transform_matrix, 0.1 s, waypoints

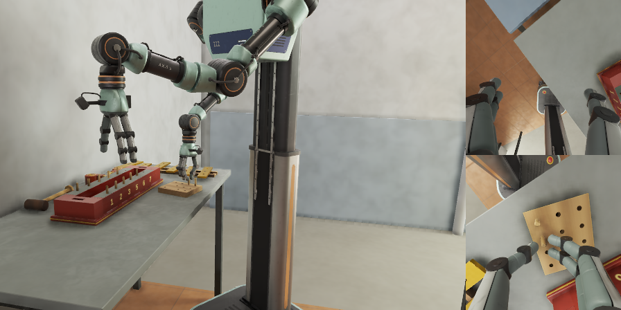R 105 -294 819, 7 6 -100, 98 17 8, 14, tips 0 -16 146, 12 15 146, -12 15 146. L 601 154 1055, 0 0 -100, 0 -100 0, 126, tips 0 75 145, 12 -74 147, -12 -74 147. Base. Camera 923 969 1222, -63 -75 -20, -77 64 2
right matrix: -0.175 0.982 0.067 0.105 0.983 0.171 0.064 -0.294 0.052 0.077 -0.996 0.819; gripper: 0.014; thumb: 0.000 -0.016 0.146; index: 0.012 0.015 0.146; middle: -0.012 0.015 0.146
left matrix: 1.000 0.001 -0.002 0.601 0.001 -1.000 0.001 0.154 -0.002 -0.001 -1.000 1.055; gripper: 0.126; thumb: 0.000 0.075 0.145; index: 0.012 -0.074 0.147; middle: -0.012 -0.074 0.147
base: 0.000 0.000 0.000

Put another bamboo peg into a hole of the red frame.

right matrix: -0.175 0.982 0.067 0.106 0.983 0.171 0.065 -0.294 0.052 0.077 -0.996 0.817; gripper: 0.015; middle: -0.012 0.014 0.146
left matrix: 1.000 0.001 -0.001 0.600 0.001 -1.000 0.000 0.154 -0.001 0.000 -1.000 1.055
